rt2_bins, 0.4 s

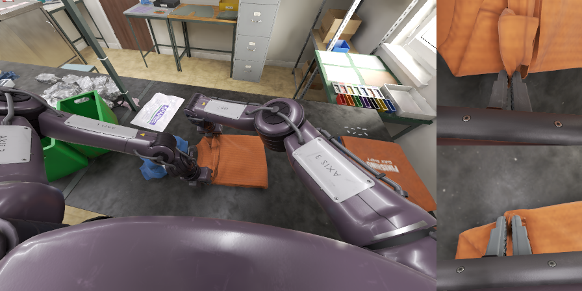R 594 73 39, 37 -17 -91, -7 -99 16, 7. L 337 76 39, 10 -36 -93, -4 -93 36, 4. Base. Head 6 56. Camera 127 9 642, 55 5 -83, 10 -99 0

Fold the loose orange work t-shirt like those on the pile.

0 126 132 128 132 127 129 204 130 132 128 137 126 129 203 128 128 128 128 128
